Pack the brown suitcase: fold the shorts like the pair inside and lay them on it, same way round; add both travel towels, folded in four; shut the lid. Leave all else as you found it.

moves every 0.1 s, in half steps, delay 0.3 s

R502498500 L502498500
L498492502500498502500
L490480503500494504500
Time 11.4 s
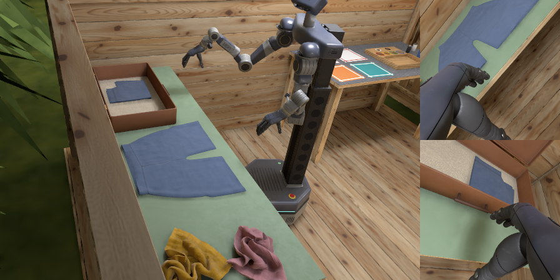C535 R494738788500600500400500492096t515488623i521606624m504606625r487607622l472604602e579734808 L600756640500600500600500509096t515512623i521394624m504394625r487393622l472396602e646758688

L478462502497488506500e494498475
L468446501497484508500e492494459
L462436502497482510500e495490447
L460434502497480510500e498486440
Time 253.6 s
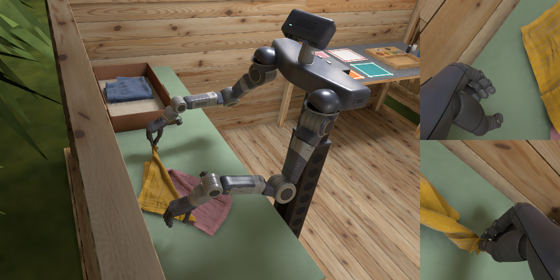C535 R452771620492600496408491462000t520542625i522555627m505540622r487547622l473549609e547727674 L490770492499600500600501498034t515478624i521429625m504429625r488428621l473426609e589736511

L490498483
hold
hold
hold
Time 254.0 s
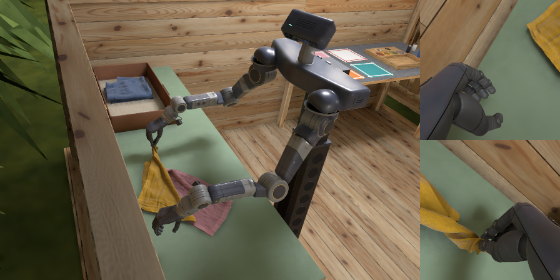C535 R452771620492600496408491462000t520542625i522555627m505540622r487547622l473549609e547727674 L482770481501600500598499482034t515478624i521429625m504429625r488428621l473426609e578726502

L502498500
hold
hold
L502500502
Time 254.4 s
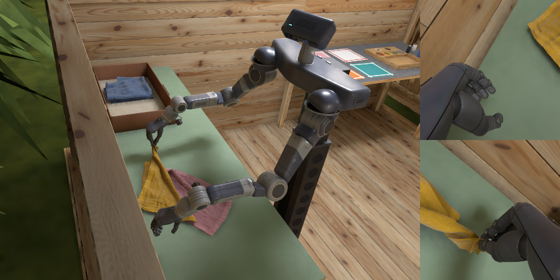C535 R452771620492600496408491462000t520542625i522555627m505540622r487547622l473549609e547727674 L482770481500600500598500482034t515478624i521429625m504429625r488428621l473426609e578726502

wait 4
R504498498 B500499500
R504498496 B500498500
R505498494 B500497500
R505498492 B501496500
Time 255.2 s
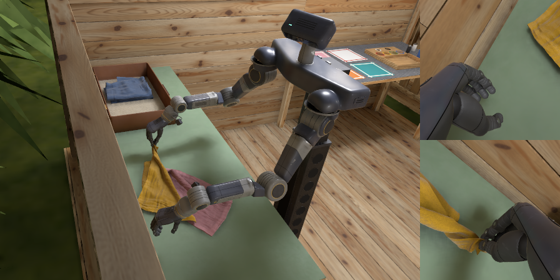C535 R452771620492600496408491462000t520542625i522555627m505540622r487547622l473549609e547727674 L482770481501600500598500482034t515478624i521429625m504429625r488428621l473426609e578726502

R507500493 B501494500
R509500491 B501493500
R509500489 B500493500
R509498487 B501492500
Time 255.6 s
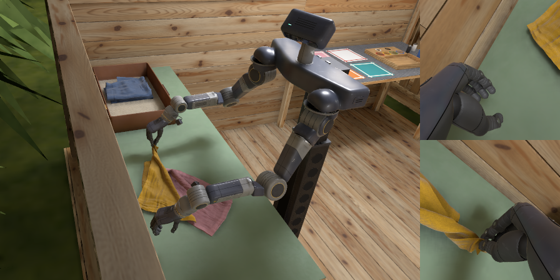C535 R452771620492600496408491462000t520542625i522555627m505540622r487547622l473549609e546728675 L481770482500600500598500482034t515478624i521429625m504429625r488428621l473426609e577726504

R512498483 B501491500
R512498483e494498497 B501490501
R512500483 B501489501
R512498483 B501489500
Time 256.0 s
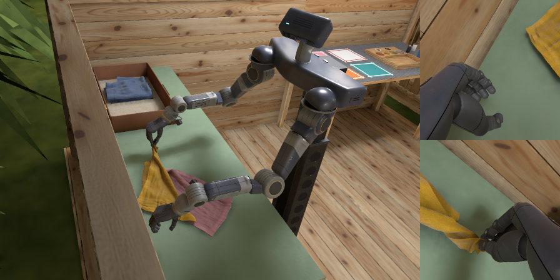C535 R452771620492600496408491462000t520542625i522555627m505540622r487547622l473549609e545728676 L480770485500600500598500482034t515478624i521429625m504429625r488428621l473426609e576726506

R514498479 B501488500
R514498477 B501487500
R516500477 B502486500
R516500477500500498500 B502486500
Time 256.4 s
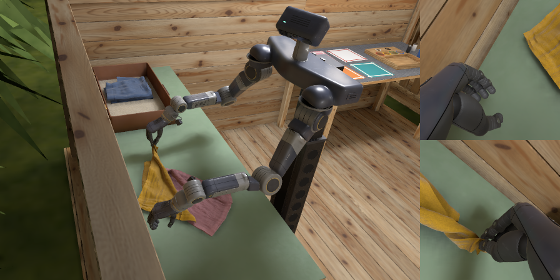C535 R452771620492600497408491462000t520542625i522555627m505540622r487547622l473549609e542729680 L477770490501600500598500483034t515478624i521429625m504429625r488428621l473426609e573726511

R514498475 B501485500
R515498473 B501485500
R518498476 B502484501
R518498476 B502484501
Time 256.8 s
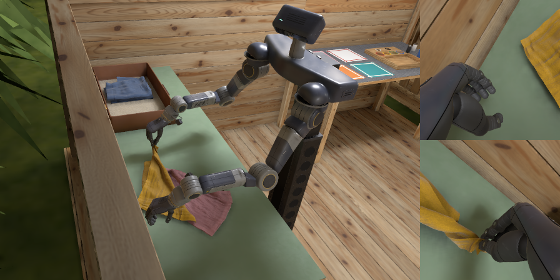C535 R452771620492600497408492462000t520542625i522555627m505540622r487547622l473549609e540731682 L475770494500600500598500483034t515478624i521429625m504429625r488428621l473426609e571726516

R517500472 B501484500
R517500472 B501484500
R519498474e493502491 B502483500
R517498473 B502483500
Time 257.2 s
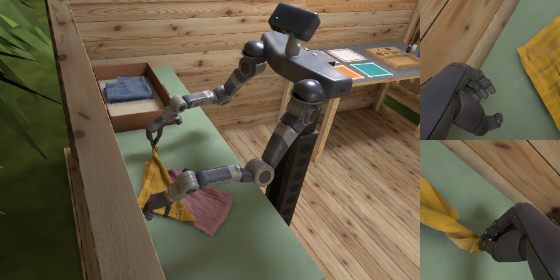C535 R452771620493600496408492461000t520542625i522555627m505540622r487547622l473549609e537732686 L472770500500600500599500483034t515478624i521429625m504429625r488428621l473426609e568726522

R515498473 B502483500
R517498472 B502483501
R519498472 B502484501
R519498474 B501484500
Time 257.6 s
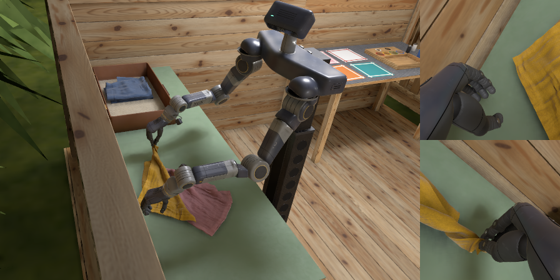C535 R452771620493600497408492461000t520542625i522555627m505540622r487547622l473549609e533733690 L468770507500600500598500483034t515478624i521429625m504429625r488428621l473426609e564726528

R517498473 B501484500
R517500473 B502484500
R516500475 B502484500
R514500475 B501485500
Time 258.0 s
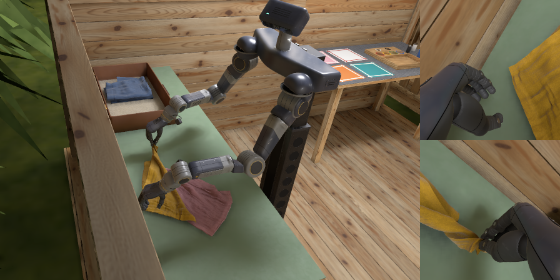C535 R452771620493600497408492461000t520542625i522555627m505540622r487547622l473549609e529735693 L465770513501600500599500483034t515478624i521429625m504429625r488428621l473426609e561726535

R514498477500502500500e491498491 B501486501
R516498477e489498491 B502486500
R516498477 B502486500
R514500479 B501487500
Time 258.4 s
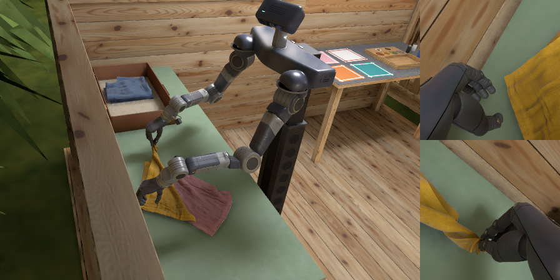C535 R452771621493600496408492461000t520542625i522555627m505540622r487547622l473549609e525736696 L461770519501600500599499483034t515478624i521429625m504429625r488428621l473426609e558726541

R512498483 B501489500
R514498483 B501489500
R512498483 B501490501
R512500483 B501491501
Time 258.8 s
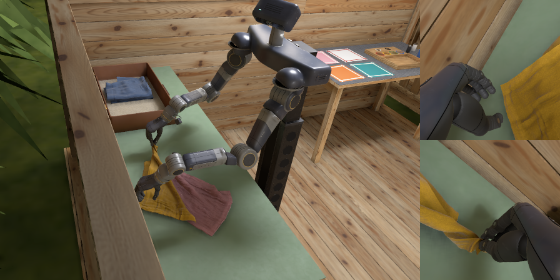C535 R452771621493600497408492462000t520542625i522555627m505540622r487547622l473549609e521736699 L458770524501600500599500483034t515478624i521429625m504429625r488428621l473426609e555726546

R509500487 B501492500
R509498489 B501492500
R507498491 B501493500
R507498491 B500494500
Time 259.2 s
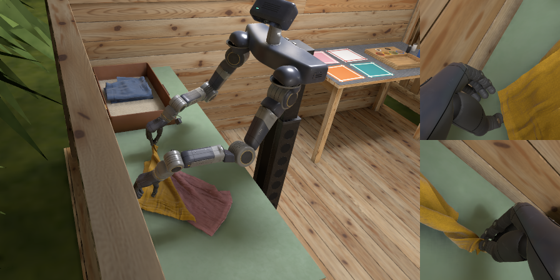C535 R452771621493600497408492462000t520542625i522555627m505540622r487547622l473549609e518736701 L457770528500600500599500483034t515478624i521429625m504429625r488428621l473426609e553726550

R507498493 B500495500
R506498497 B500496500
R504498496
B500499500
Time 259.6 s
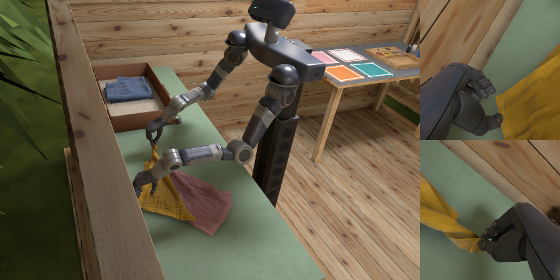C535 R452771621493600497408492462000t520542625i522555627m505540622r487547622l473549609e516736702 L455770531501600500599499483034t515478624i521429625m504429625r488428621l473426609e551726553

hold
hold
hold
L502506500
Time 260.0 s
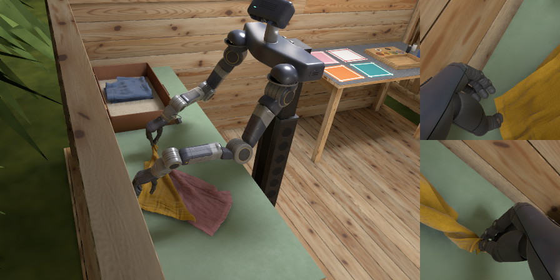C535 R452771621493600497408492462000t520542625i522555627m505540622r487547622l473549609e515736703 L455770532501600500599500483034t515478624i521429625m504429625r488428621l473426609e551726554

L500514500
L498526498
L496534496
L498536498
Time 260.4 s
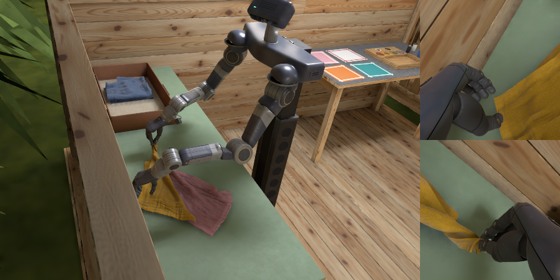C535 R452771621493600497408492462000t520542625i522555627m505540622r487547622l473549609e515736703 L455772532501600500599500483034t515478624i521429625m504429625r488428621l473426609e551726554

L498536498
L496538496500502502500
L496536496
L498526498
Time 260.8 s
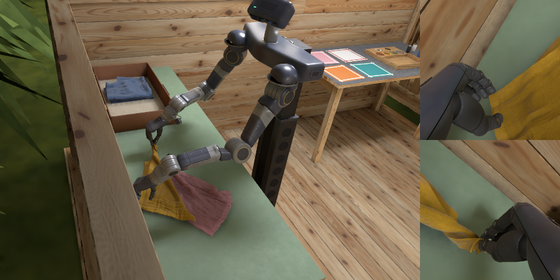C535 R452771621493600497408492462000t520542625i522555627m505540622r487547622l473549609e515736703 L454779531501600500599499483034t515478624i521429625m504429625r488428621l473426609e549725554

L500518500
L502508500
hold
hold
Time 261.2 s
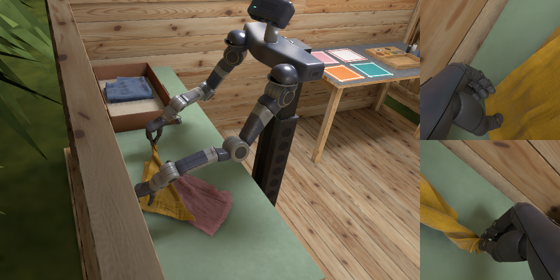C535 R452771621493600497408492462000t520542625i522555627m505540622r487547622l473549609e515736703 L453787530500600501598500482034t515478624i521429625m504429625r488428621l473426609e547723555

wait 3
L502500500
L502502500
hold
L502500502
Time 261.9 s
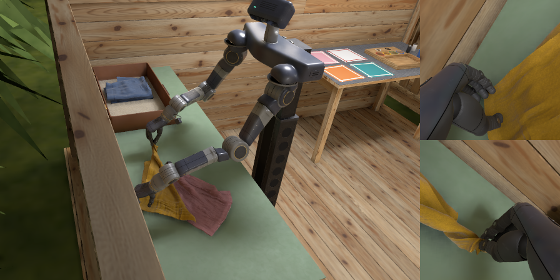C535 R452771621493600497408492462000t520542625i522555627m505540622r487547622l473549609e515736703 L453787530500600500598500482034t515478624i521429625m504429625r488428621l473426609e547723555

L502502502
hold
L504502502t500499500
hold
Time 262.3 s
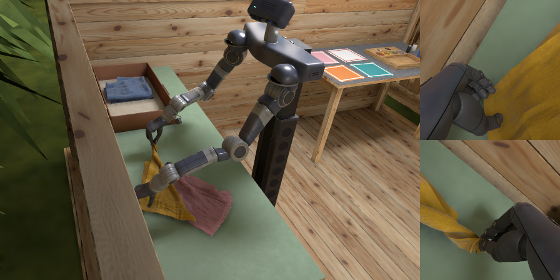C535 R452771621493600497408492462000t520542625i522555627m505540622r487547622l473549609e515736703 L452788530500600500598500482034t515478624i521429625m504429625r488428621l473426609e546723555

hold
Lt500495500i500504500m500503500r500504500l500504500
Lm500504500r500505500
Lt500495500i500505500m500504500r500505500l500504500
L504504502t500495500i500505500m500504500r500505500l500505500
Lt500495500i500505500m500504500r500505500l500505500
Lt500495500i500505500m500504500r500505500l500505500
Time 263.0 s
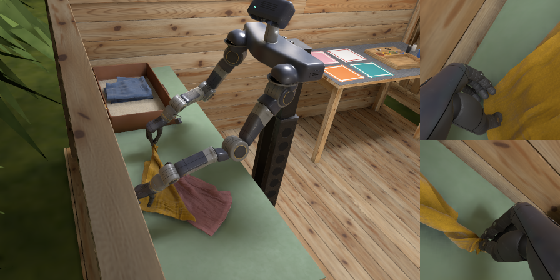C535 R452771621493600497408492462000t520542625i522555627m505540622r487547622l473549609e515736703 L452788530500600500598500482029t515475624i521431625m504431625r488431621l473429609e546723555

Lt500495500i500505500m500504501r500505500l500506500
Lt500494500i500506500m500504501r500505500l500506500
Lt500494500i500506500m500505500r500505500l500506500
Lt500493499i500507499m500506499r500505500l500506500
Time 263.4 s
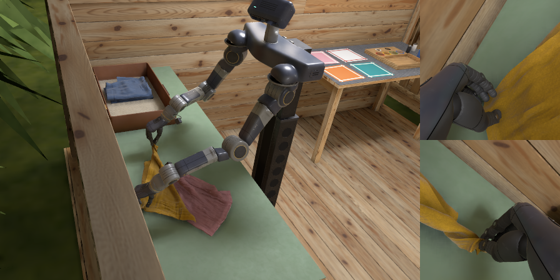C535 R452771621493600497408492462000t520542625i522555627m505540622r487547622l473549609e515736703 L452788530500600500598500482020t515471625i521436626m504436625r488437622l473435610e546723555

L504504500t501496499i500508499m500506499r500505500l500506500
Li500504499m500505500r500505500l500506500
Lt500498499m500505500r500505500l500506500
Lm500505500r500505500l500505500
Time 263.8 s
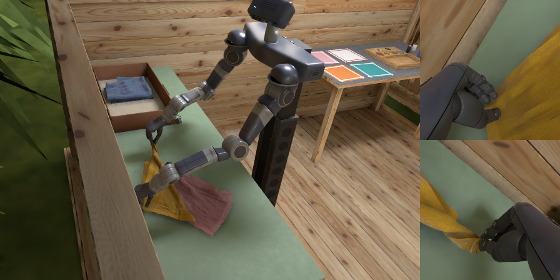C535 R452771621493600497408492462000t520542625i522555627m505540622r487547622l473549609e515736703 L452788530500600500598501482012t515468625i521440626m504442625r488444622l472443610e546723555

Lm500505500r500505500
Lm500506500
Lt500491498i499504499m500503499r500501500l500499499
Lt503473490i499514495m501507496l500500499
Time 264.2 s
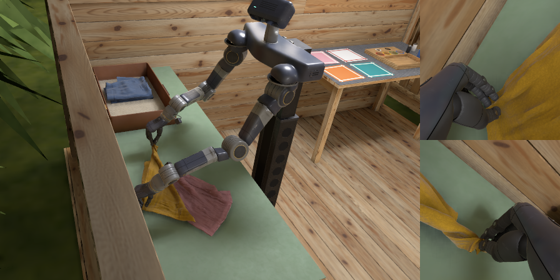C535 R452771621493600497408492462000t520542625i522555627m505540622r487547622l473549609e515736703 L452788530500600500598500482006t515467625i521444626m504447626r488450622l472450610e546723555

Lt505459479i498522490m501511493
Lt507455473i498525487m501513492r500501500
Lm502514492
L504504502m503515492
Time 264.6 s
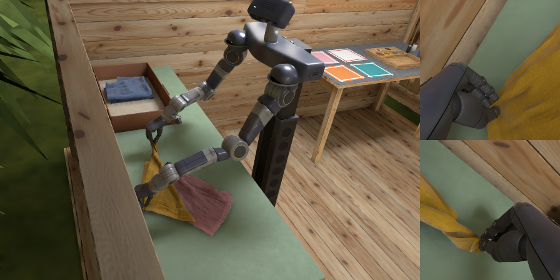C535 R452771621493600497408492462000t520542625i522555627m505540622r487547622l473549609e515736703 L452788530500600500598501482002t515465624i521445625m504449626r488453622l472451609e546723555

Li498525487
Lt507456473
Li498526487
Lm503516492
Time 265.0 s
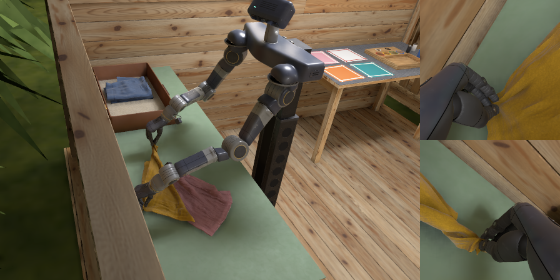C535 R452771621493600497408492462000t520542625i522555627m505540622r487547622l473549609e515736703 L452788530500600500598501482001t514463624i521446625m503449626r488453622l472451609e546723555

Lt508455473
hold
Lm501517491
hold
hold
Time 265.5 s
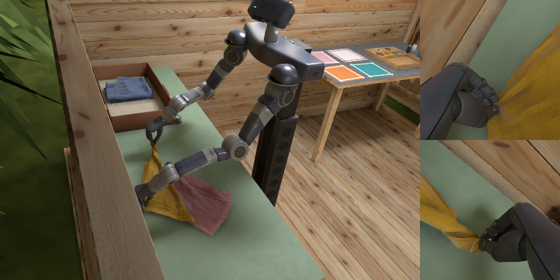C535 R452771621493600497408492462000t520542625i522555627m505540622r487547622l473549609e515736703 L452788530499600500598501482000t515463624i521447625m505449627r488453622l472451609e546723555

hold
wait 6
R501490506500498500500 L508492503500496500500
R501478512500496502500 L510478505500494502500
R500466518500494502500 L512458505500490502500
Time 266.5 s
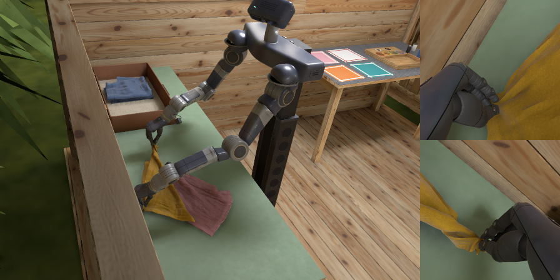C535 R452771621493600497408492462000t520542625i522555627m505540622r487547622l473549609e515736703 L452788530499600500598501482000t514463624i521447625m503449627r488453622l472451609e546723555

R500456524500492502500i495467483 L515440508500488504500i498525487
R499452528500492502500 L517436512500486504500
R501454526500492502500 L517440512500486504500
R502456524500492502500e492488523 L517442512500488504500i498525487
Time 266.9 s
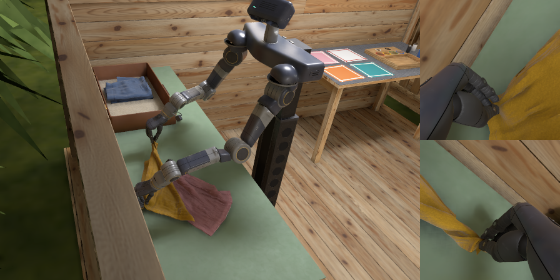C535 R451767623492600496409491459000t520542625i522555627m505540622r487547622l473549609e516736704 L453783530499600500599501487000t514463624i521447625m503449627r488453622l472451609e550727556

R502458522498492502500e494486523 L521444512500490504500
R504458522498492502500e496488522 L523446514500490504500
R506458523498492504500e496490522 L523448514500490504500t508454472
R506458525498492504500 L525446516499490506500
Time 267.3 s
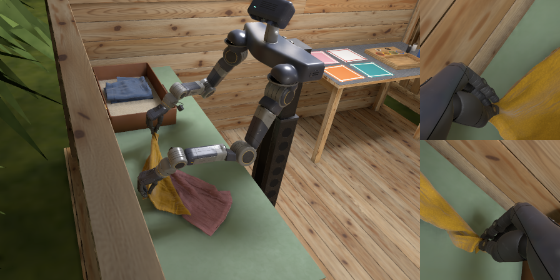C535 R451757628491599495412489453000t521542625i523555627m505540622r487547622l473549609e515734709 L457770533495600499600505497000t514463624i521448625m503449627r488453622l472451609e556732558

R506458523500492502500 L527446517499490506500
R506458523500492502500 L528448517500490504500
R506460523498492504500 L529448515500490504500
R506460523498492504500 L530450517500490504500
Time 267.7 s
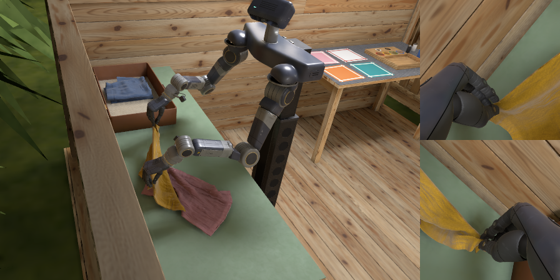C535 R452748633489599492416486448000t521542625i523555627m505540622r487547622l473549609e515732714 L461758536491600499599509504000t514463624i521448625m503449627r488453622l472451609e561735560

R506460523498492502500 L532450519500490504500
R506460523498492502500 L534450521498490504500
R508460523498492504500 L534450521498490504500
R508462523498494504500e496482522 L536452522500490504500
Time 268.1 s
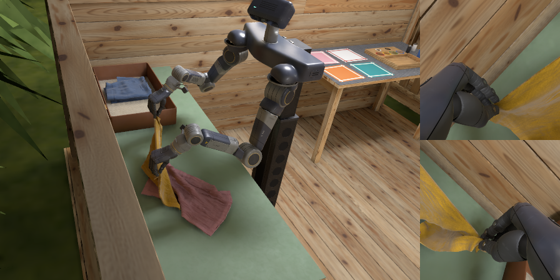C535 R453739637487599490419484443000t521542625i523555627m505540622r487547622l473549609e514730718 L467747541487599498598513512000t514463624i521448626m503449627r488453622l472451609e564737563

R508462521500494502500 L538454522500490504500
R510462521500492502500 L540454524500490502500
R510462521498492504500 L540454526500492502500
R510464519498492504500 L541456528498492504500
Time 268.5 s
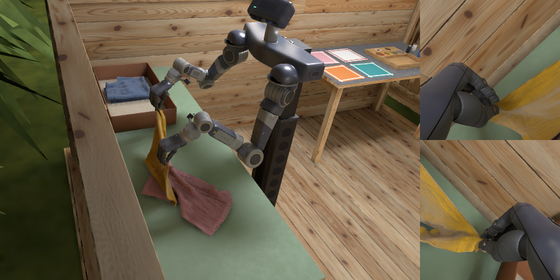C535 R454731642486598487423481439000t521542625i523555627m505540622r487547622l473549609e514727722 L474736546484599496597517520000t514463624i521448626m503449627r488453622l472451609e566739565

R512464519498492504500 L543458528498490504500
R512466519498492502500 L545458531500490504500
R512466517498492502500 L545458531500490504500
R512466517498492504500 L547460533498490504500
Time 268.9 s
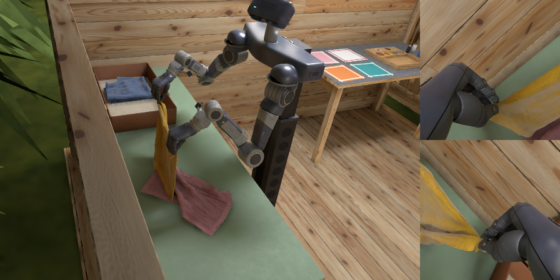C535 R457722646484598485428478434000t521542625i523555627m505540622r487547622l473549609e514723727 L484725552480598493594521528000t514462624i521448626m503448627r488453622l472451609e567740568

R515468515498494504500 L547462533498492504500
R513474511498494502500 L540470526500494502500
R509482507 L528480517500496500500
R506492503500498500500 L513490509500498500500
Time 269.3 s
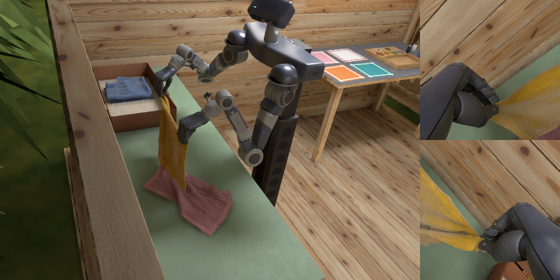C535 R459715649483597482433475430000t521542625i523555627m505540622r487547622l473549609e514722729 L492717558478597491591524534000t513462624i521448626m503448627r488453622l472451609e566740568

hold
R502498500
hold
hold
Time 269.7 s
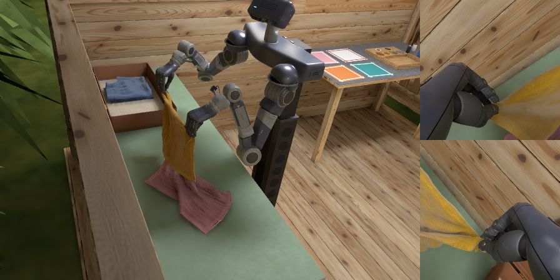C535 R461712651483597481435474429000t521542625i523555627m505540622r487547622l473549609e514720731 L498712563476597490589526538000t513462624i521448626m503448627r488453622l472451609e564739568

hold
hold
hold
hold
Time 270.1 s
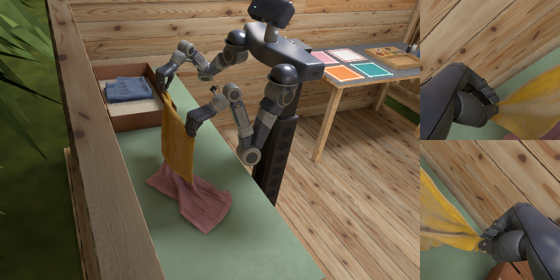C535 R461711651483597481435474429000t521542625i523555627m505540622r487547622l473549609e514720731 L498712563476597490589526537000t513462624i521448626m503448627r488453622l472451609e564739568

hold
hold
hold
hold
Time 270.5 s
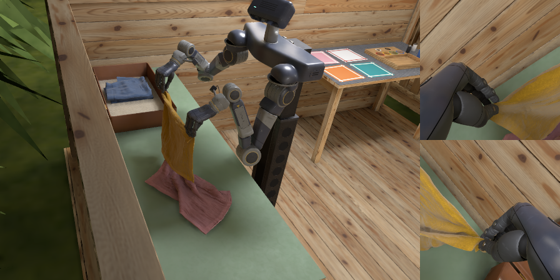C535 R461711651483597481435474429000t521542625i523555627m505540622r487547622l473549609e514720731 L498712563477597490589526537000t513462624i521448626m503448627r488453622l472451609e564739568

hold
hold
hold
hold
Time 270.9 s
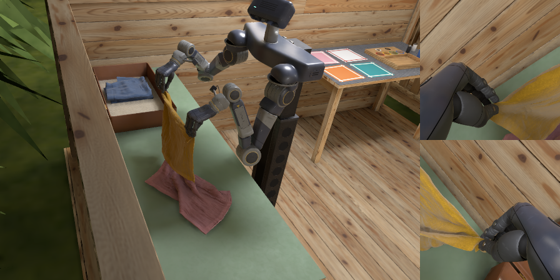C535 R461711651483597481435474429000t521542625i523555627m505540622r487547622l473549609e514720731 L498712563477597490589526537000t513462624i521448626m503448627r488453622l472451609e564739568

hold
hold
hold
hold
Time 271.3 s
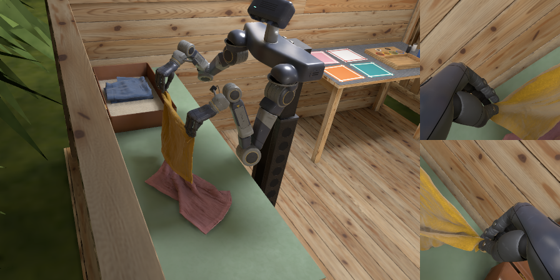C535 R461711651483597481435474429000t521542625i523555627m505540622r487547622l473549609e514720731 L498712563477597490589526537000t513462624i521448626m503448627r488453622l472451609e564739568

hold
hold
hold
hold
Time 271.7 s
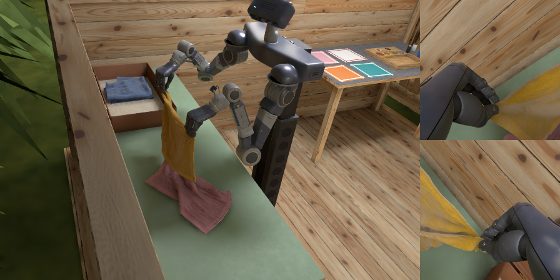C535 R461711651483597481435474429000t521542625i523555627m505540622r487547622l473549609e514720731 L498712563477597490589526537000t513462624i521448626m503448627r488453622l472451609e564739568

hold
hold
hold
B499498500
